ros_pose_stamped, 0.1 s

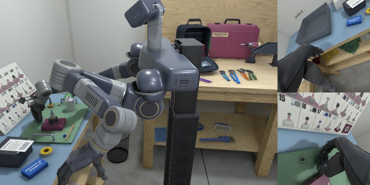R 640 -198 44, 0 -1 -100, 65 -76 0, 32, tips 15 23 124, 24 69 126, 7 69 125, -10 40 59, -21 41 53. L 296 407 182, 0 0 -100, -100 0 0, 96, tips 15 12 123, 21 -106 124, 4 -106 125, -13 -107 122, -28 -104 102. Base. Camera 180 924 699, -8 -90 -42, -100 9 1
right_pose: {position: {x: 0.6398, y: -0.1982, z: 0.0441}, orientation: {x: 0.938, y: 0.347, z: -0.002, w: 0.002}}
right_gripper: {position: 0.0317}
right_thumb: {thumb_x: 0.0152, thumb_y: 0.0227, thumb_z: 0.1241}
right_index: {index_x: 0.0240, index_y: 0.0694, index_z: 0.1255}
right_middle: {middle_x: 0.0066, middle_y: 0.0693, middle_z: 0.1249}
right_ring: {ring_x: -0.0098, ring_y: 0.0403, ring_z: 0.0592}
right_little: {little_x: -0.0212, little_y: 0.0406, little_z: 0.0535}
left_pose: {position: {x: 0.2961, y: 0.4070, z: 0.1825}, orientation: {x: 0.707, y: -0.707, z: -0.001, w: 0.000}}
left_gripper: {position: 0.0960}
left_thumb: {thumb_x: 0.0151, thumb_y: 0.0120, thumb_z: 0.1231}
left_index: {index_x: 0.0211, index_y: -0.1057, index_z: 0.1242}
left_middle: {middle_x: 0.0040, middle_y: -0.1062, middle_z: 0.1253}
left_ring: {ring_x: -0.0125, ring_y: -0.1069, ring_z: 0.1215}
left_little: {little_x: -0.0281, little_y: -0.1044, little_z: 0.1022}
base: {forward: 0.0000, left: 0.0000, turn_left: 0.000}

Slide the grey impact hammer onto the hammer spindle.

right_pose: {position: {x: 0.6355, y: -0.1957, z: 0.0711}, orientation: {x: 0.924, y: 0.381, z: -0.002, w: 0.002}}
right_gripper: {position: 0.0170}
right_thumb: {thumb_x: 0.0161, thumb_y: 0.0360, thumb_z: 0.1214}
right_index: {index_x: 0.0229, index_y: 0.0619, index_z: 0.1241}
right_middle: {middle_x: 0.0065, middle_y: 0.0634, middle_z: 0.1230}
right_ring: {ring_x: -0.0098, ring_y: 0.0408, ring_z: 0.0574}
right_little: {little_x: -0.0211, little_y: 0.0405, little_z: 0.0524}
left_pose: {position: {x: 0.2959, y: 0.4071, z: 0.1825}, orientation: {x: 0.707, y: -0.707, z: -0.001, w: 0.000}}
